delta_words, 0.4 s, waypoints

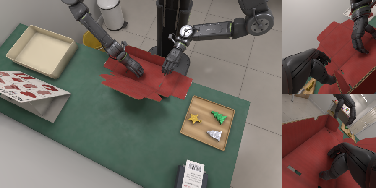R -109 854 470, -1 100 0, 89 1 -46, 53, tips 13 7 105, 17 72 105, 4 71 105, -10 72 102, -23 74 92. L 61 784 434, -28 87 -42, 49 50 72, 45, tips 11 -11 105, 18 -68 106, 3 -68 105, -10 -68 102, -23 -70 92. Base. Camera 869, -9 93 35, 100 9 0

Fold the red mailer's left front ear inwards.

R left 1 down 8 away 1 tipaway 1 tipleft 1 open 5t500501500i499498500m500512502r500500500l500500500 L left 25 down 6 away 37 tipaway 9 tipright 6 close 3t502498500m500501500r500500500l500500500 B500500500
